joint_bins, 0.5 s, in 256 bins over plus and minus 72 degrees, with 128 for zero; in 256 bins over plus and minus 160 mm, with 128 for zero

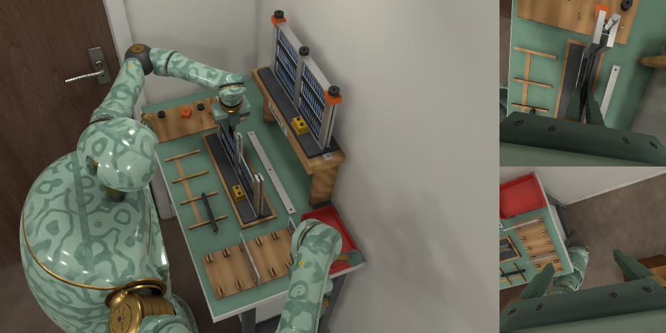R joints 140 54 -111 114 -102 112 -161, 438 -257 267, 1 0 -100, 0 -100 0, 110. L joints 108 68 -96 114 -134 119 98, 451 367 140, -1 16 -99, 100 4 0, 11. Torso joints 261. Base. Camera 176 -625 1259, 20 58 -79, 95 -32 1

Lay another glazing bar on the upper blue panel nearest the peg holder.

128 128 128 128 128 128 128 255 127 128 128 128 128 127 128 17 128 128 128 128
